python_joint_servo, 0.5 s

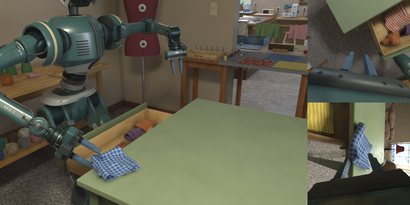R joints -14 81 -24 109 27 1 130, 442 -359 828, 76 39 -52, 47 23 85, 56. L joints 86 92 -88 124 -95 82 -8, 353 397 949, 13 0 -99, -64 -76 -9, 31. Torso joints 389. Base. Camera 1108 -981 1362, -52 78 -35, 84 55 -2
right.servo_j([-0.253, 1.411, -0.417, 1.895, 0.463, 0.016, 2.262])
right.gripper.move(0.056)
left.servo_j([1.503, 1.599, -1.536, 2.160, -1.660, 1.433, -0.133])
left.gripper.move(0.031)
torso.move(0.389)
base.move(0.000, 0.000, 0.000)

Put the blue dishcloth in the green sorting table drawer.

right.servo_j([-0.245, 1.411, -0.427, 1.890, 0.466, 0.026, 2.265])
right.gripper.move(0.005)
